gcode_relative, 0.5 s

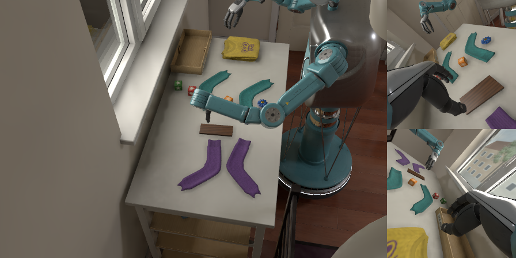R 520 -243 191, 19 28 -94, 55 77 33, 28, tips 15 25 124, 21 68 125, 4 68 125. L 543 311 127, -1 -1 -100, -5 100 -1, 72, tips 15 -3 124, 21 -91 125, 4 -90 125. Base. Camera 309 1461 1423, 17 -62 -77, -98 -19 -6

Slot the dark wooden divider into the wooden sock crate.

T1 G91 G1 X-1.0 Y-0.1 Z-41.2 A0.0 B0.0 C0.0 S28.0
T2 G91 G1 X-0.4 Y1.0 Z-41.5 A0.0 B0.0 C0.0 S72.1
